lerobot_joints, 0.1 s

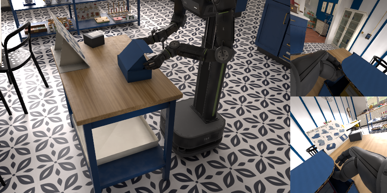R joints -11 15 -36 111 -59 -57 147, 453 -107 885, 82 39 -43, 43 -90 0, 23, tips 13 21 104, 18 57 106, 4 56 105, -11 57 102, -23 58 92. L joints -1 28 -49 112 129 64 -25, 462 112 886, 79 -45 -42, -50 -87 0, 0, tips 15 -33 103, 18 -46 106, 4 -45 105, -10 -49 101, -21 -41 91. Torso joints 802. Base. Camera 1010 1379 1651, -32 -74 -59, -92 39 0
{"right_j1.pos": -11.4, "right_j2.pos": 14.9, "right_j3.pos": -36.3, "right_j4.pos": 111.1, "right_j5.pos": -58.9, "right_j6.pos": -56.8, "right_j7.pos": 146.6, "right_grip.pos": 29, "right_thumb_x.pos": 12.5, "right_thumb_y.pos": 21.1, "right_thumb_z.pos": 104.2, "right_index_x.pos": 18.0, "right_index_y.pos": 57.2, "right_index_z.pos": 105.5, "right_middle_x.pos": 3.8, "right_middle_y.pos": 56.2, "right_middle_z.pos": 105.2, "right_ring_x.pos": -10.9, "right_ring_y.pos": 57.1, "right_ring_z.pos": 101.8, "right_little_x.pos": -22.7, "right_little_y.pos": 58.3, "right_little_z.pos": 91.6, "left_j1.pos": -0.5, "left_j2.pos": 27.8, "left_j3.pos": -49.0, "left_j4.pos": 111.7, "left_j5.pos": 129.4, "left_j6.pos": 64.0, "left_j7.pos": -25.3, "left_grip.pos": 0, "left_thumb_x.pos": 14.8, "left_thumb_y.pos": -33.3, "left_thumb_z.pos": 103.3, "left_index_x.pos": 18.0, "left_index_y.pos": -46.4, "left_index_z.pos": 105.9, "left_middle_x.pos": 3.9, "left_middle_y.pos": -45.1, "left_middle_z.pos": 104.8, "left_ring_x.pos": -10.0, "left_ring_y.pos": -49.5, "left_ring_z.pos": 101.4, "left_little_x.pos": -21.2, "left_little_y.pos": -40.5, "left_little_z.pos": 91.0, "t1.pos": 802.1, "forward.pos": 0.0, "left.pos": 0.0, "turn_left.pos": 0.0}

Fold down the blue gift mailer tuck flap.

{"right_j1.pos": -14.7, "right_j2.pos": 15.9, "right_j3.pos": -36.7, "right_j4.pos": 114.5, "right_j5.pos": -60.5, "right_j6.pos": -57.6, "right_j7.pos": 146.7, "right_grip.pos": 27, "right_thumb_x.pos": 12.5, "right_thumb_y.pos": 21.7, "right_thumb_z.pos": 104.2, "right_index_x.pos": 18.0, "right_index_y.pos": 57.2, "right_index_z.pos": 105.3, "right_middle_x.pos": 3.9, "right_middle_y.pos": 55.7, "right_middle_z.pos": 105.3, "right_ring_x.pos": -10.9, "right_ring_y.pos": 56.9, "right_ring_z.pos": 101.8, "right_little_x.pos": -23.5, "right_little_y.pos": 58.6, "right_little_z.pos": 91.6, "left_j1.pos": -0.5, "left_j2.pos": 27.8, "left_j3.pos": -49.1, "left_j4.pos": 111.4, "left_j5.pos": 129.4, "left_j6.pos": 63.7, "left_j7.pos": -25.1, "left_grip.pos": 0, "left_thumb_x.pos": 11.0, "left_thumb_y.pos": -46.2, "left_thumb_z.pos": 97.1, "left_index_x.pos": 17.3, "left_index_y.pos": -35.1, "left_index_z.pos": 101.0, "left_middle_x.pos": 4.0, "left_middle_y.pos": -41.6, "left_middle_z.pos": 103.0, "left_ring_x.pos": -10.0, "left_ring_y.pos": -49.4, "left_ring_z.pos": 101.4, "left_little_x.pos": -26.2, "left_little_y.pos": -41.5, "left_little_z.pos": 92.0, "t1.pos": 802.0, "forward.pos": 0.0, "left.pos": 0.1, "turn_left.pos": 0.0}
